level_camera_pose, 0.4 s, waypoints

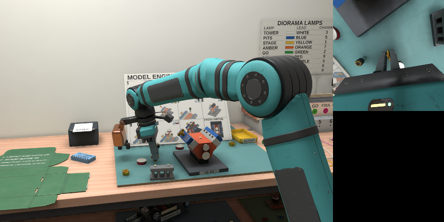R -44 442 1088, 21 98 -2, -6 0 -100, 11. Camera 473, 0 24 97, 100 1 0
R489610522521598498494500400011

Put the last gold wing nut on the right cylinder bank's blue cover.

R498584522506600494493495400000
